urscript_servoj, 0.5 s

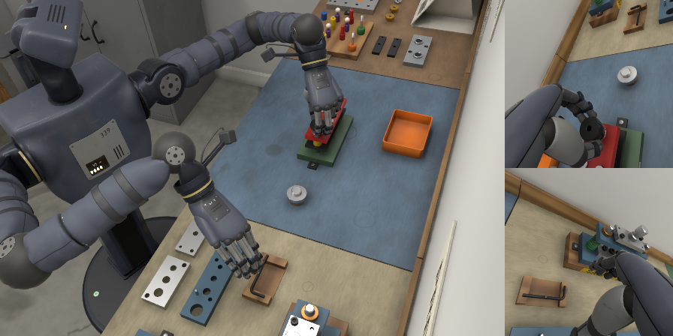R joints 103 10 -76 85 -115 97 -110, 573 37 152, 0 0 -100, 100 0 0, 96, tips 15 -12 123, 21 106 124, 4 106 125, -13 107 122, -28 104 102. L joints 13 88 14 109 101 -80 -6, 441 414 115, 0 0 -100, -89 46 0, 30, tips 14 -25 124, 24 -69 125, 5 -70 125, -10 -41 58, -21 -40 52. Torso joints 553. Camera 1002 -218 915, -54 40 -74, 68 73 -10
servoj([1.7948, 0.1737, -1.3198, 1.4798, -2.0026, 1.6914, -1.9147]) # right
rq_move(0) # right
set_thumb([0.015, -0.012, 0.123]) # right
set_index([0.021, 0.106, 0.124]) # right
set_middle([0.004, 0.106, 0.125]) # right
set_ring([-0.013, 0.107, 0.122]) # right
set_little([-0.028, 0.104, 0.102]) # right
servoj([0.2236, 1.5346, 0.2521, 1.9070, 1.7706, -1.3914, -0.0996]) # left
rq_move(176) # left
set_thumb([0.014, -0.025, 0.124]) # left
set_index([0.024, -0.069, 0.125]) # left
set_middle([0.005, -0.070, 0.125]) # left
set_ring([-0.010, -0.041, 0.058]) # left
set_little([-0.021, -0.040, 0.052]) # left
set_torso([0.553])

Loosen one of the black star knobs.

servoj([0.0584, 1.8629, 0.2569, 2.1488, 1.3952, -1.4031, 1.1786]) # left
rq_move(216) # left
set_thumb([0.017, -0.039, 0.121]) # left
set_index([0.023, -0.062, 0.123]) # left
set_middle([0.006, -0.063, 0.123]) # left
set_ring([-0.010, -0.042, 0.056]) # left
set_little([-0.021, -0.041, 0.051]) # left
